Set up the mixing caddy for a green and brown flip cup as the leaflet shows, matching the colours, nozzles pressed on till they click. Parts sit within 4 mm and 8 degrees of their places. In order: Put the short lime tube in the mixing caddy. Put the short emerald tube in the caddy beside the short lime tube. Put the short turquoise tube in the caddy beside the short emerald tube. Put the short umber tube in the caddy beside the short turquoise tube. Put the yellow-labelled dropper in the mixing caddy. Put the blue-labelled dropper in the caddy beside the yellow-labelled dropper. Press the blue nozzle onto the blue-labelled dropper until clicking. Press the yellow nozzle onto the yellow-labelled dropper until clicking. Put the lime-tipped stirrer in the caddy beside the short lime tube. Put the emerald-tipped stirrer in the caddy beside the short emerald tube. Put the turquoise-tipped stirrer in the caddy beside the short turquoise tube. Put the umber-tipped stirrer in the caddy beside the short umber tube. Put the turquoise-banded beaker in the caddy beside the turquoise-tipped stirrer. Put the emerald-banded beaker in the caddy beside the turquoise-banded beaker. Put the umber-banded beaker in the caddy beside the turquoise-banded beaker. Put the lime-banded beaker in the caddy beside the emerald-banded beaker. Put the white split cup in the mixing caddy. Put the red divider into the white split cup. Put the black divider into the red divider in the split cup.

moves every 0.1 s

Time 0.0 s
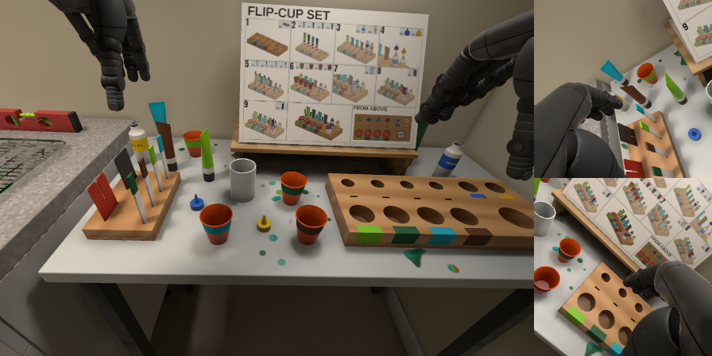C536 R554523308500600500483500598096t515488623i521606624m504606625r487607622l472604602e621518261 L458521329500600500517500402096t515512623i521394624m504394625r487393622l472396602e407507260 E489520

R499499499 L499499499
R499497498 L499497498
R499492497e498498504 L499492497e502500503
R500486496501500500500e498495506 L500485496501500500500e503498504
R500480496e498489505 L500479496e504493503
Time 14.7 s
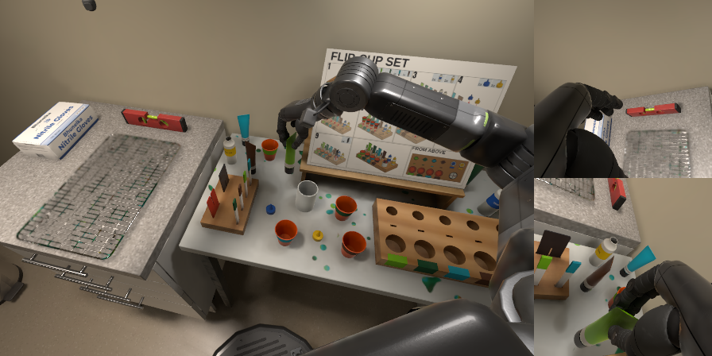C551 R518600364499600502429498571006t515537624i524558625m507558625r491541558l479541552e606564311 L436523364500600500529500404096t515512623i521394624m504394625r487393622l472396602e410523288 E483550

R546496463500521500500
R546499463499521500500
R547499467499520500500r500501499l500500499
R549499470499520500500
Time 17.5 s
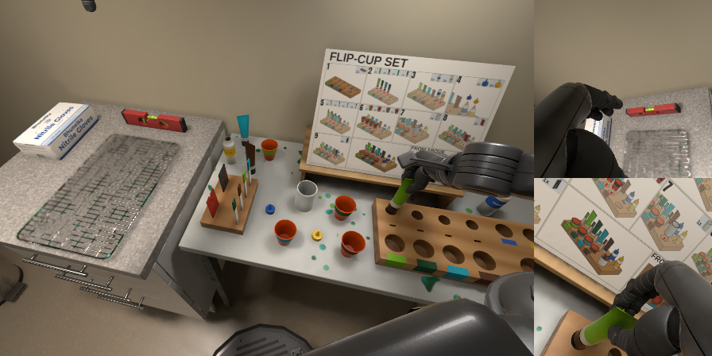C551 R586612340501600506525494597006t515537624i524558625m507558625r490543556l478542551e633537261 L435523364500600500529500404096t515512623i521394624m504394625r487393622l472396602e410524288 E483550

hold
R499500499
R498501499
R498503499
R499504499
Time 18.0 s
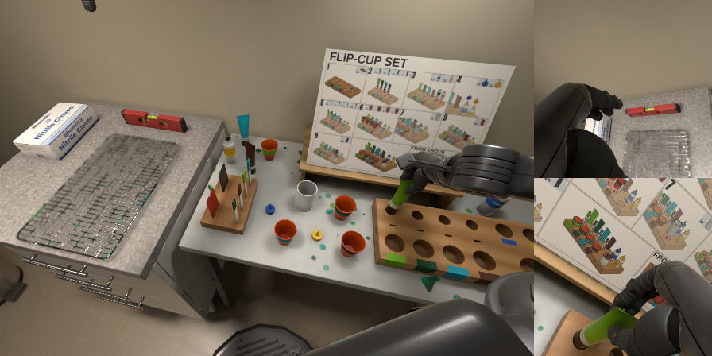C551 R586613340501600506525494597006t515537624i524558625m507558625r490543556l478542551e633538261 L435523364500600500529500404096t515512623i521394624m504394625r487393622l472396602e410524288 E483550

R500505499
R500507499
R499510499
R499512499
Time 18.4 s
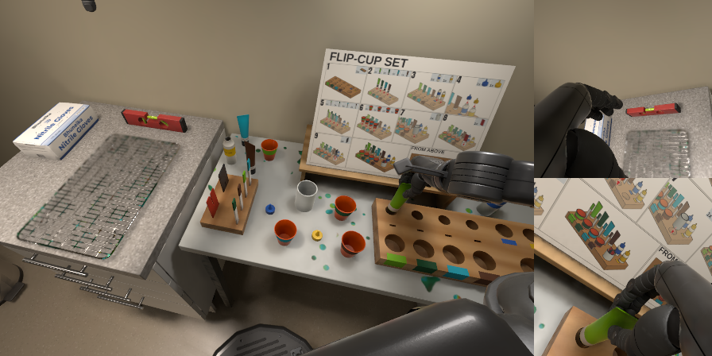C551 R586617339501600506525494597006t515537624i524558625m507558625r490543556l478542551e632538263 L435523364500600500529500404096t515512623i521394624m504394625r487393622l472396602e410524288 E483550

R499512499
R499510499
R499508499
R499505499
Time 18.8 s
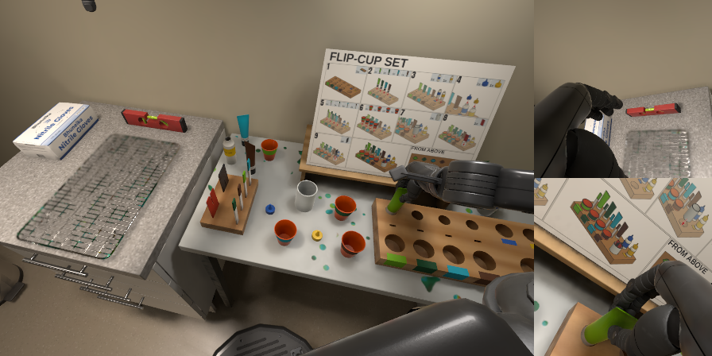C551 R586621339501600506525494597006t515537624i524558625m507558625r490543556l478542551e632540265 L435523364500600500529500404096t515512623i521394624m504394625r487393622l472396602e410524288 E483550

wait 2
Rt502516495i498491497m499492497
Rt501505498i499497499m500497499
Rt500499500i500501500m500501500
Rt500499500i500501500
Rt500499500i500502500m500502500
